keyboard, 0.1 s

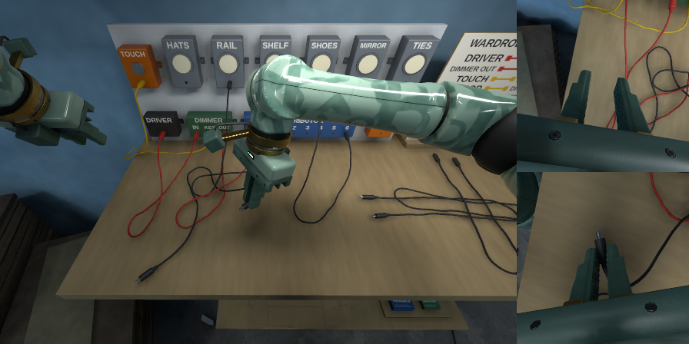R -13 348 276, -20 97 -12, -54 -1 84, 10. L -316 263 352, 0 86 52, 100 0 0, 27. Base. Head 0 45. Camera 468, 0 71 71, 100 0 0

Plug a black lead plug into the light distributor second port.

R> d15 w10 e7 x10
